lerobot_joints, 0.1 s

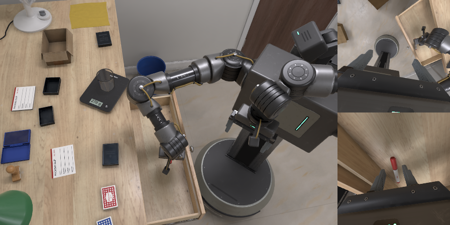R joints 90 40 -115 117 -77 -1 137, 387 -310 69, -21 -12 -97, 49 -87 0, 46. L joints 160 -10 -117 87 -42 70 -158, 380 -70 524, 0 0 -100, 0 -100 0, 110. Torso joints 694. Camera 861 -81 1276, -47 -26 -84, -56 83 5
{"right_j1.pos": 90.3, "right_j2.pos": 39.6, "right_j3.pos": -115.1, "right_j4.pos": 117.1, "right_j5.pos": -77.1, "right_j6.pos": -0.9, "right_j7.pos": 136.7, "right_grip.pos": 42, "left_j1.pos": 159.5, "left_j2.pos": -10.2, "left_j3.pos": -117.3, "left_j4.pos": 87.1, "left_j5.pos": -42.2, "left_j6.pos": 69.5, "left_j7.pos": -158.0, "left_grip.pos": 100, "t1.pos": 693.7}

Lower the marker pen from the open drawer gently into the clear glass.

{"right_j1.pos": 89.2, "right_j2.pos": 39.5, "right_j3.pos": -116.2, "right_j4.pos": 116.3, "right_j5.pos": -75.6, "right_j6.pos": -2.2, "right_j7.pos": 136.0, "right_grip.pos": 42, "left_j1.pos": 159.4, "left_j2.pos": -10.1, "left_j3.pos": -117.2, "left_j4.pos": 87.2, "left_j5.pos": -42.2, "left_j6.pos": 69.3, "left_j7.pos": -157.8, "left_grip.pos": 100, "t1.pos": 695.3}
